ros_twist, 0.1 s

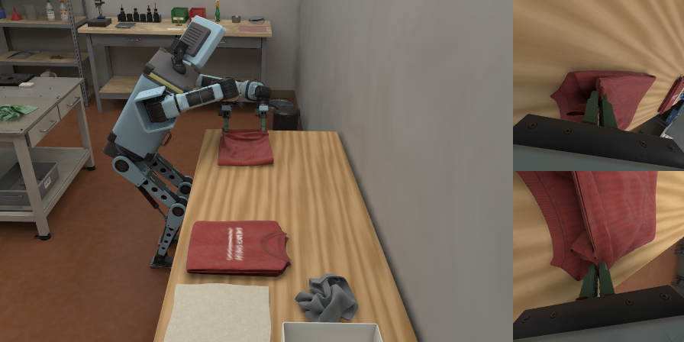R 366 6 66, 2 -57 -82, 4 -82 57, 6. L 565 15 67, 3 -57 -82, 4 -82 57, 5. Base. Camera 543 -2153 1041, 0 87 -49, 100 2 2

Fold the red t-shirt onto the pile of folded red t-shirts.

right_twist: {linear: {x: -0.003, y: 0.014, z: -0.043}, angular: {x: 0.00, y: 0.00, z: 0.00}}
right_gripper: {position: 0.007}
left_twist: {linear: {x: 0.000, y: 0.014, z: -0.035}, angular: {x: -0.04, y: -0.02, z: 0.00}}
left_gripper: {position: 0.000}
cmd_vel: {linear: {x: 0.000, y: 0.000}, angular: {z: 0.00}}
